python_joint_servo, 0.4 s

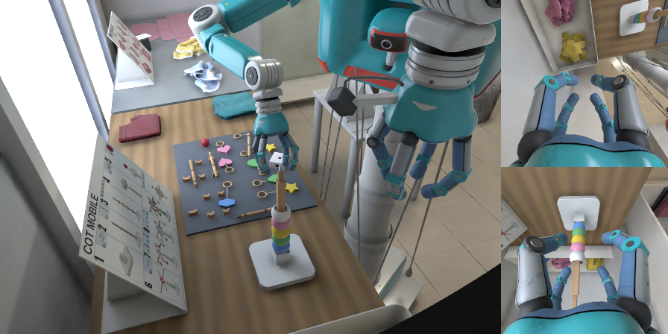R joints 57 46 -71 114 -125 60 161, 425 -91 233, 27 38 -89, -24 92 32, 67, tips 0 -40 123, 41 0 123, 0 40 123, -41 0 123. L joints 96 39 -70 43 -86 103 -65, 604 256 495, 0 0 -100, 0 -100 0, 30, tips 0 22 123, 22 0 123, 0 -22 123, -22 0 123. Torso joints 636. Base. Camera 946 348 771, -55 -56 -62, -68 73 -6
right.servo_j([0.987, 0.807, -1.244, 1.997, -2.180, 1.054, 2.803])
right.gripper.move(0.067)
right.move_thumb(0.000, -0.040, 0.123)
right.move_index(0.041, 0.000, 0.123)
right.move_middle(0.000, 0.040, 0.123)
right.move_ring(-0.041, 0.000, 0.123)
left.servo_j([1.680, 0.678, -1.216, 0.757, -1.506, 1.798, -1.131])
left.gripper.move(0.030)
left.move_thumb(0.000, 0.022, 0.123)
left.move_index(0.022, 0.000, 0.123)
left.move_middle(0.000, -0.022, 0.123)
left.move_ring(-0.022, 0.000, 0.123)
torso.move(0.636)
base.move(0.000, 0.000, 0.000)

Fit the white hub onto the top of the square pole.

right.servo_j([0.885, 0.936, -1.346, 2.186, -2.258, 1.126, 2.814])
right.gripper.move(0.068)
right.move_thumb(0.000, -0.041, 0.123)
right.move_middle(0.000, 0.041, 0.123)
